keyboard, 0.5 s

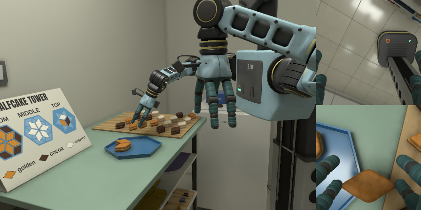R -103 325 1185, -47 88 7, 13 -1 99, 70, tips 19 -43 131, 19 43 131, -19 44 131, -19 -44 131. L 120 148 565, 0 100 0, -12 0 99, 112, tips 19 66 131, 19 -66 131, -19 -66 131, -19 66 131. Base. Camera 419, -1 21 98, 100 4 0

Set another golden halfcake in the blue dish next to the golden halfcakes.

R> a18 f4 s114 q9 middle 0 -1 0 ring 0 1 0
